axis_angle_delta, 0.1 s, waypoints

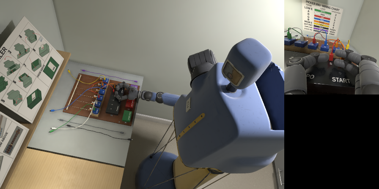R 490 -524 69, 96 -26 -12, -24 -96 14, 15, tips 0 -19 158, 15 18 160, -15 18 160. Base. Camera 511 478 1557, -13 -54 -83, -99 5 12

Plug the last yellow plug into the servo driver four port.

position: -1.2 -0.1 3.7; rotation: -0.96 0.22 -0.16 7.6; gripper: 1.8; thumb: 0.0 -0.2 0.0; index: 0.0 0.2 -0.1; middle: 0.0 0.2 0.0
base: 0.0 0.0 0.0
